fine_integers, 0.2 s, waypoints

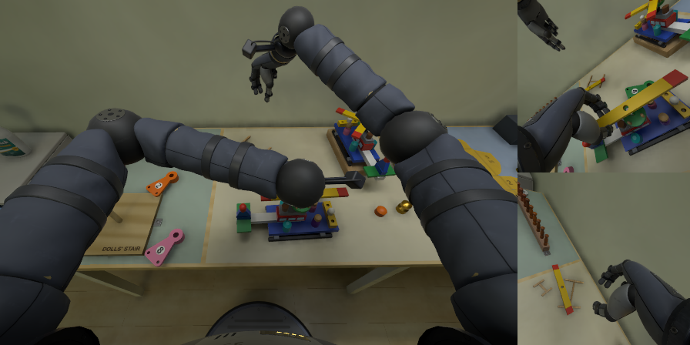R 708 -12 273, 0 0 -100, 86 51 0, 35, tips 15 22 124, 24 71 125, 6 72 125, -9 40 66, -22 39 60. L 414 -67 173, 0 1 -100, -100 -7 0, 20, tips 15 -30 124, 24 -65 125, 6 -65 125, -10 -43 56, -22 -42 51. Base. Head 0 52. Camera 126 0 622, 62 0 -78, 0 -100 0
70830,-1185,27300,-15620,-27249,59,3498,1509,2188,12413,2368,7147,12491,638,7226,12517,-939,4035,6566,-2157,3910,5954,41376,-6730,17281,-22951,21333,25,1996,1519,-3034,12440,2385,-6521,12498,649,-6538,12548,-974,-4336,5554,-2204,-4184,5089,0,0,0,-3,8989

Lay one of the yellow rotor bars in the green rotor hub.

70842,-1180,27284,-15621,-27248,66,3529,1524,2212,12422,2372,7152,12489,634,7153,12533,-939,4036,6576,-2102,3911,5925,41385,-6733,16665,-22978,21373,90,490,1624,-4273,12119,2265,-5890,12328,603,-5893,12339,-985,-4292,5557,-2147,-4107,5115,0,0,1,-18,8959
